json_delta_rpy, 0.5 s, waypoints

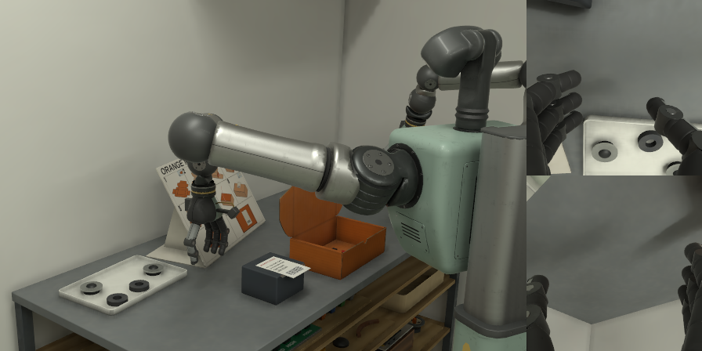R 607 -272 220, 34 -3 -94, 8 100 -1, 126, tips 0 -76 145, 23 73 147, 0 74 147, -23 74 147. L 470 426 103, -2 0 -100, -54 84 1, 63, tips 0 41 145, 23 -40 147, 0 -40 147, -23 -39 147. Base. Camera -941 971 721, 86 -43 -27, -44 -90 2

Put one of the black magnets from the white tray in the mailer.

{"right": {"position": {"x": 0.2, "y": 0.2, "z": 0.0}, "thumb": {"thumb_x": 0.0, "thumb_y": 0.0, "thumb_z": 0.3}, "index": {"index_x": 0.0, "index_y": 0.4, "index_z": -0.1}, "middle": {"middle_x": 0.0, "middle_y": 0.0, "middle_z": -0.1}, "ring": {"ring_x": 0.0, "ring_y": 0.4, "ring_z": -0.1}}, "left": {"position": {"x": 62.4, "y": 140.6, "z": -22.2}, "rotation": {"roll": 0.8, "pitch": -0.5, "yaw": 4.5}, "thumb": {"thumb_x": 0.0, "thumb_y": 0.4, "thumb_z": 0.0}, "index": {"index_x": 0.0, "index_y": -0.3, "index_z": 0.0}, "middle": {"middle_x": 0.0, "middle_y": -0.4, "middle_z": 0.0}, "ring": {"ring_x": 0.0, "ring_y": -0.4, "ring_z": 0.0}}, "base": {"forward": 0.0, "left": -0.1, "turn_left": 0.0}}
